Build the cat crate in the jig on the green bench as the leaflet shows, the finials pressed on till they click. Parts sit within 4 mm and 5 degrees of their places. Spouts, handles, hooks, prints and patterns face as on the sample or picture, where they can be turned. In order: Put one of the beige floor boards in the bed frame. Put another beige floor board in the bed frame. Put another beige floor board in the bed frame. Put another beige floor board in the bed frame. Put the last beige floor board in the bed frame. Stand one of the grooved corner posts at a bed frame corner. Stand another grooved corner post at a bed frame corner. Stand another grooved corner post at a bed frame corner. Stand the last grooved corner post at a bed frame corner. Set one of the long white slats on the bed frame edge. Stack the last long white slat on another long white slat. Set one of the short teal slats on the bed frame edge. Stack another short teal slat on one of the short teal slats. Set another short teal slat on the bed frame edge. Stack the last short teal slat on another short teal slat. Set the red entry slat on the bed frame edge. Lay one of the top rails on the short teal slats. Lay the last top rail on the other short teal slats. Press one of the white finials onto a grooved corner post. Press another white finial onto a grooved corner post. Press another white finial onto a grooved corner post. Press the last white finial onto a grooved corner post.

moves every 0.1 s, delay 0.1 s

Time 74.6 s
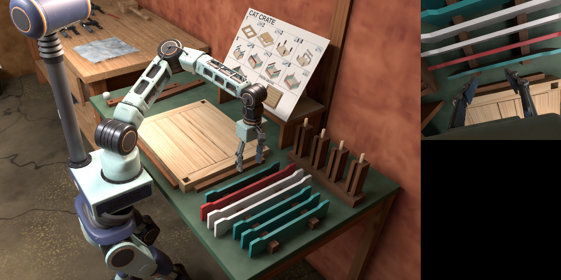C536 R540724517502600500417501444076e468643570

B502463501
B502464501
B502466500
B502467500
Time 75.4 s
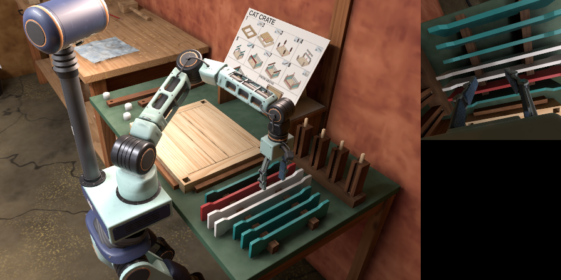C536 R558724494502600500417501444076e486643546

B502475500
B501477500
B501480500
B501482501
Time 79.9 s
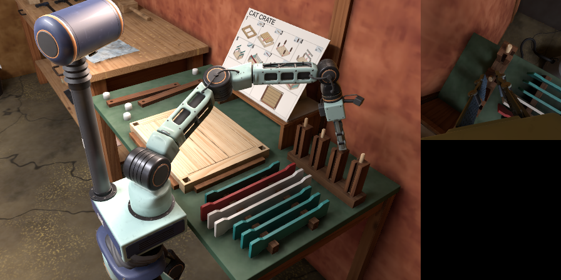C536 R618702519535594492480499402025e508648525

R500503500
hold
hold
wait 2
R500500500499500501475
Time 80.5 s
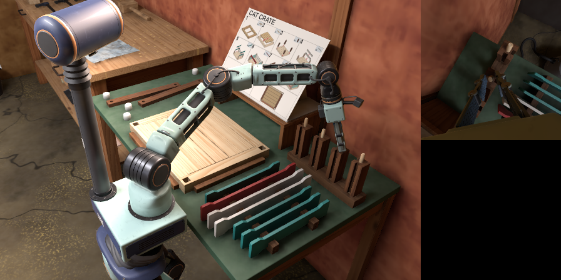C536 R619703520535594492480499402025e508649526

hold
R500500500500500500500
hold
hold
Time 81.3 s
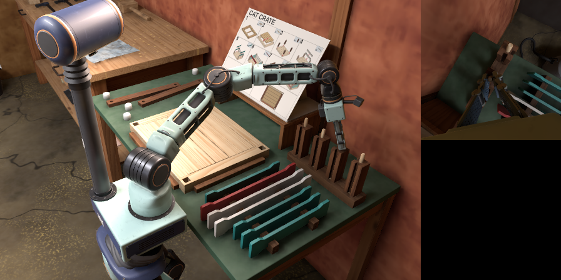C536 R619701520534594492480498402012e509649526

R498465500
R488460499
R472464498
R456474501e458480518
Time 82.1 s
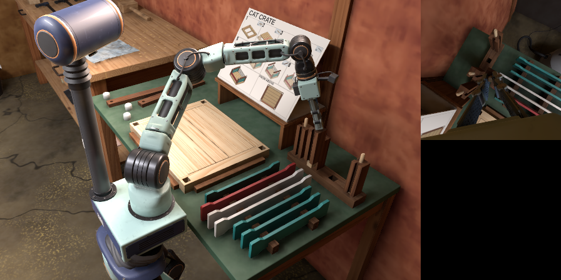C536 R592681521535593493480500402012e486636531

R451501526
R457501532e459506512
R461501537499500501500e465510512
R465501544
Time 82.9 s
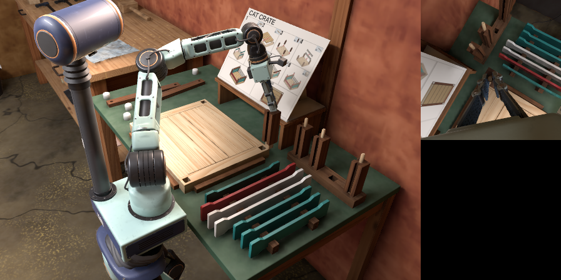C536 R558682554534593492480498402012e453640541

R492520527
R496520514
R499513505
R500507501
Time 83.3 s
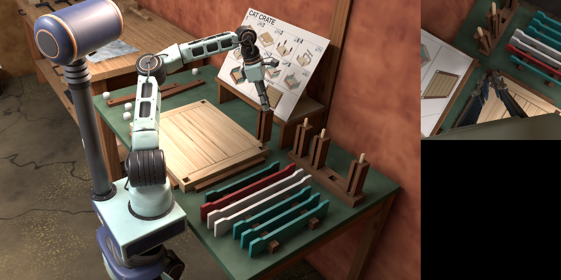C536 R555690565534594492480498402012e452646544

hold
hold
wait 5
R500503499
R500506499500501499500
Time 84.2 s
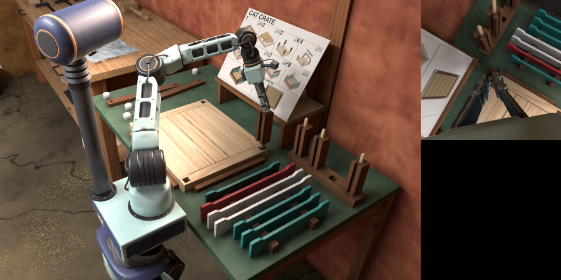C536 R555691565534594492480499402012e451646544

R500508500
R500508500
R501509499
R500510499
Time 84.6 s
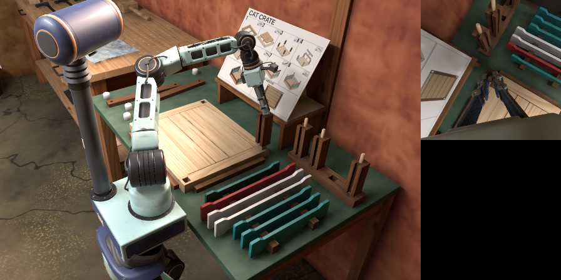C536 R555694565535593492480499402012e450648545

R499514500
R499518501
R500520501
R500523501
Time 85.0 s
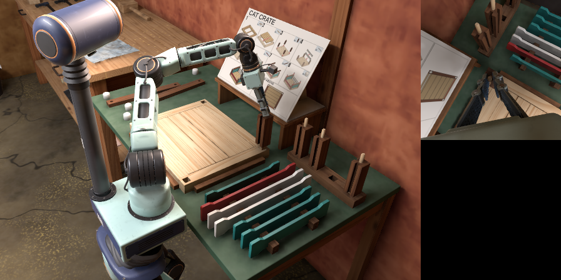C536 R555695564536593492480500402012e449648545

R500523501
R499523501
R499523501
R500522501
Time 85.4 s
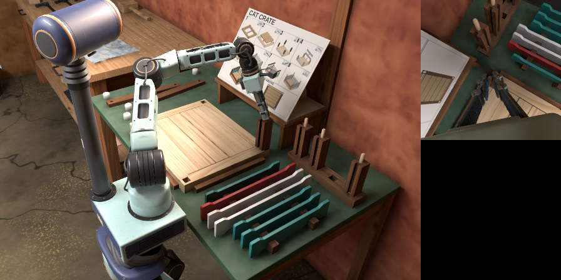C536 R555700564536593493480500402012e448650546

R500519501
R500519500
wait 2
R500522500
R500524500
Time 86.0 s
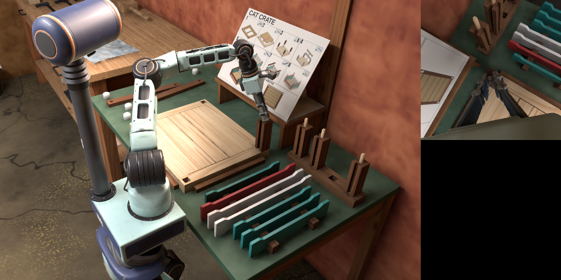C536 R555701564537593493480500402012e448650546

R500525500
hold
hold
R500513500499500502500e499508503
R500503499500500500500e497503501
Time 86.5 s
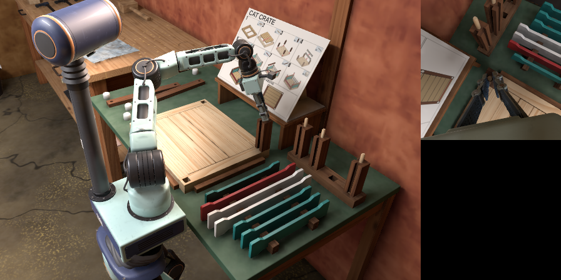C536 R555701564537593493480500402012e448651546

R500500499
hold
hold
R501500499500500500513
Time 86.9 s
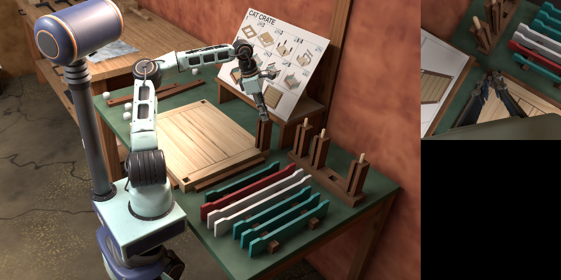C536 R555701565537593493480500402012e447651546

hold
hold
hold
R500498500
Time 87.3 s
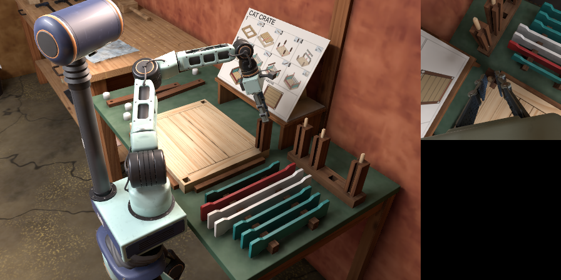C536 R555700564537593493480501402025e447651546

R500492500
R503481499
R507471497
R518471491
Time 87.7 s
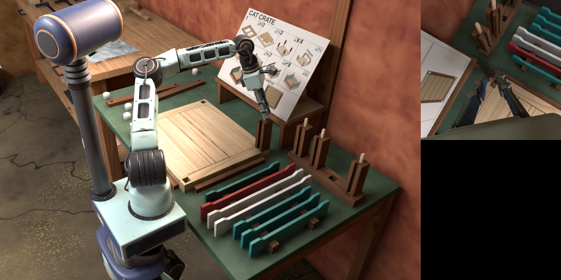C536 R556694564537593493480500402025e448649545

R531478484
R542488479500500501500
R548495475
R550499474500499501500e548500492
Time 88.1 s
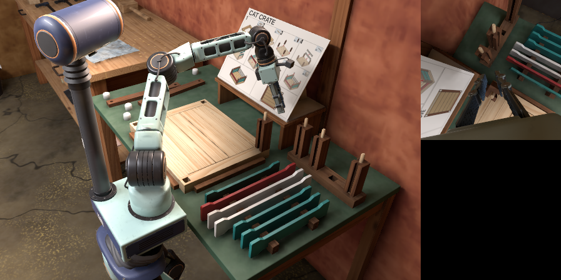C536 R571686556536593492480499402025e462644543

R550500473
R550501473
R549500474500500500500
R543502477
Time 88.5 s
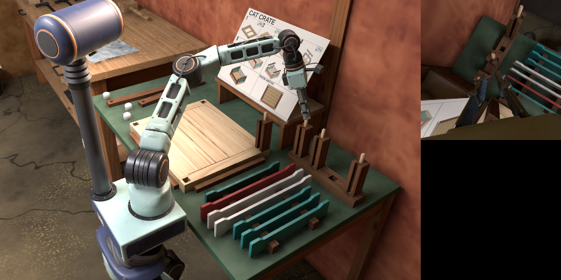C536 R593686545534593491480498402025e483644538

R535507482
R522515489
R511525495
R503530499
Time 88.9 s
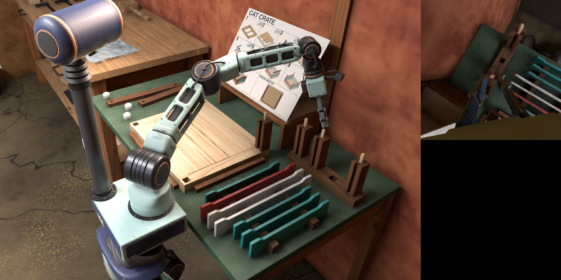C536 R606691538534594491480498402025e499646532

R500528500
R500520500
R500513500
R500506500
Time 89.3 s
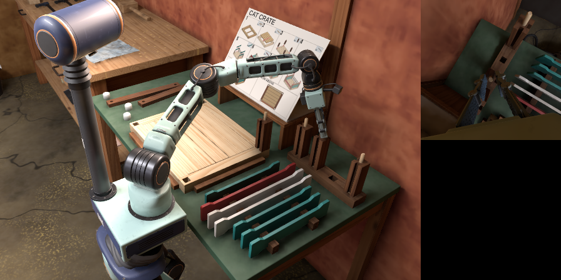C536 R607702538535593491481498402025e497650535

hold
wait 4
R500500500500500500475
hold
hold
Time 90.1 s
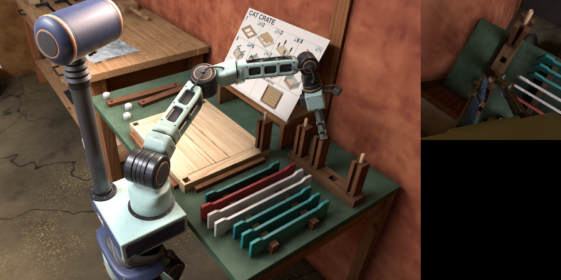C536 R607702538535593491480498402025e497651535

hold
hold
hold
Re501505502
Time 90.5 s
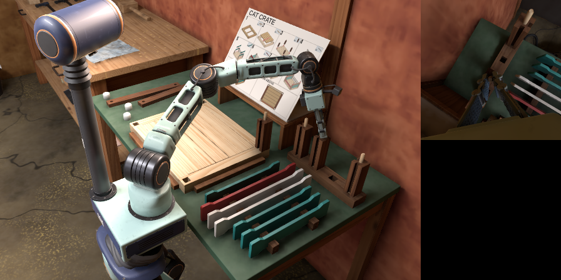C536 R607702538535593491480498402012e497651535

Re502510504
R500500500e503514505
R500497500e503510503
R500492500e503501499
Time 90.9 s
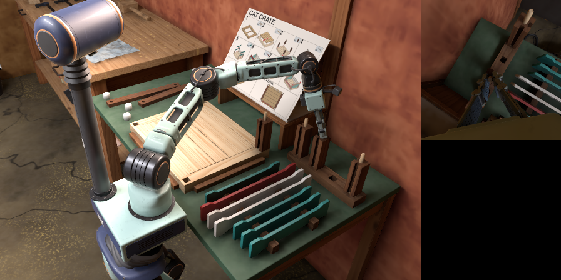C536 R606702538535593491481498402012e498655536

R500481499e504493495
R499467499501500500500e506487491
R495458500501497500500
R484455501500492500500
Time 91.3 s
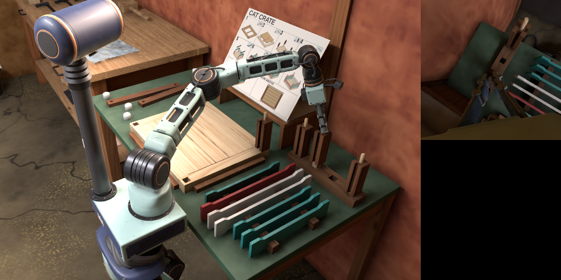C536 R606694538534594492480498402012e499653535

R469458503500487500500
R454470506500481500500
R444482506499476500500
R439493508499474501500e437477506
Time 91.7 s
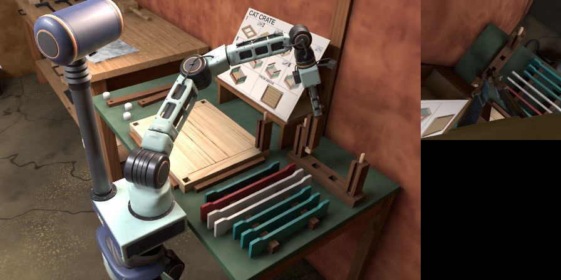C536 R594677539536593499499499400012e487641534

R438499508499473501500e440480501
R438501510499473501500e442481495
R438500511499473501500e445482490
R439500512499473501500e449484486
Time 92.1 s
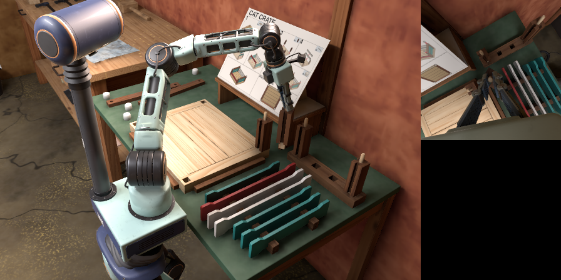C536 R567675542534593513539499408012e460631535

R440500514499473501500e452485482
R440500515499473501500e455487480
R441500516499473501500e458489479
R441501518499472501500e462492478
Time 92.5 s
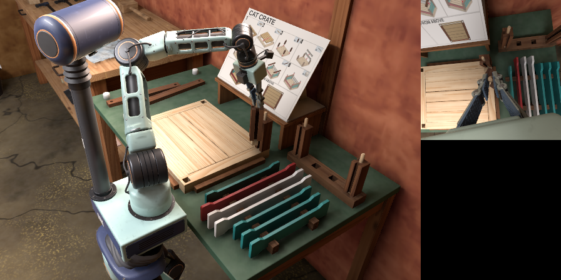C536 R541675547526593524572498430012e438625527

R441500519499472501500e465494477
R442500519500473501500e468495477
R442500521500473501500e471495477
R443500522500473501500e475496477
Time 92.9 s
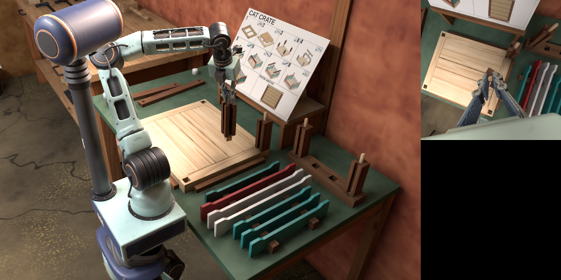C536 R516676555514594532594498465012e421622517

R444500523499473501500e479497478
R445500524500473501500e483497481
R446500526500473501500e483507495
R446500527500473501500e480523513
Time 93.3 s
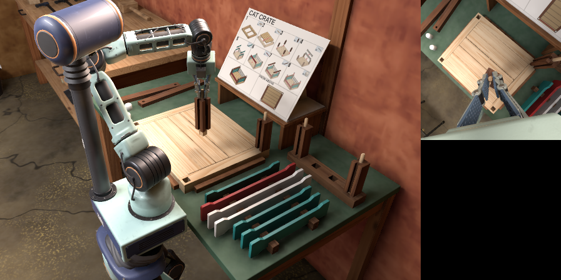C536 R491676564500594534600498505012e411621508

R446501528500473501500e482530520
R447500529500472501500e486528518
R448500530501473501500e490523514
R448500532501473501500e495512507
